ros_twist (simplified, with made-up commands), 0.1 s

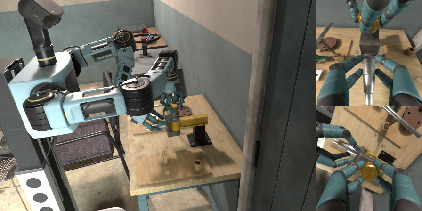R 506 13 198, 3 0 -100, 86 50 3, 17, tips 19 -16 130, 19 17 130, -19 17 130, -19 -16 130. L 439 12 127, 79 0 -61, 0 -100 0, 25, tips 18 20 132, 19 -21 131, -19 -21 131, -19 21 131. Base. Camera 325 -910 715, 11 87 -47, 98 -17 -9

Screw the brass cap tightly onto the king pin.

right_twist: {linear: {x: 0.001, y: -0.002, z: -0.003}, angular: {x: 0.00, y: 0.00, z: 0.00}}
right_gripper: {position: 0.002}
right_thumb: {thumb_x: 0.000, thumb_y: 0.000, thumb_z: 0.000}
right_index: {index_x: 0.000, index_y: 0.000, index_z: 0.000}
right_middle: {middle_x: 0.000, middle_y: 0.000, middle_z: 0.000}
right_ring: {ring_x: 0.000, ring_y: 0.000, ring_z: 0.000}
left_twist: {linear: {x: 0.000, y: 0.000, z: 0.000}, angular: {x: 0.00, y: 0.00, z: 0.00}}
left_gripper: {position: 0.025}
left_thumb: {thumb_x: 0.000, thumb_y: 0.000, thumb_z: 0.000}
left_index: {index_x: 0.000, index_y: 0.000, index_z: 0.000}
left_middle: {middle_x: 0.000, middle_y: 0.000, middle_z: 0.000}
left_ring: {ring_x: 0.000, ring_y: 0.000, ring_z: 0.000}
cmd_vel: {linear: {x: 0.000, y: 0.000}, angular: {z: 0.00}}
